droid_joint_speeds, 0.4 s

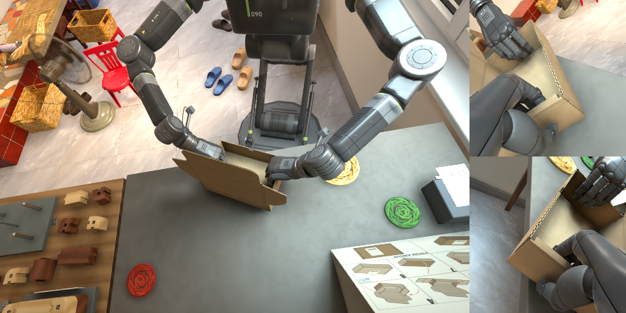R joints 71 40 -87 81 106 -52 -58, 491 -126 21, 0 0 -100, 6 100 0, 3, tips 15 39 123, 22 57 125, 3 56 124, -13 56 122, -28 55 109. L joints 79 34 -97 72 125 -55 -76, 508 111 36, 0 -6 -100, 10 99 -6, 4, tips 16 -39 121, 20 -58 123, 5 -59 123, -12 -60 120, -27 -62 109. Torso joints 272. Base. Camera 832 176 802, -41 -27 -87, -26 95 -17

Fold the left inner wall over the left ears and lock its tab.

[0.00, 0.00, 0.00, 0.00, 0.00, 0.00, 0.00, 1.00, 0.000, 0.000, 0.000, 0.000, 0.000, 0.000, 0.000, 0.000, 0.000, 0.000, 0.000, 0.000, 0.000, 0.000, 0.000, 0.21, -0.12, -0.28, 0.08, -0.22, 0.07, 0.34, 1.00, -0.001, 0.003, 0.002, 0.001, -0.007, 0.003, 0.000, -0.005, 0.004, -0.001, -0.002, 0.000, -0.001, 0.002, 0.000, -0.001, 0.000, 0.000, 0.000]
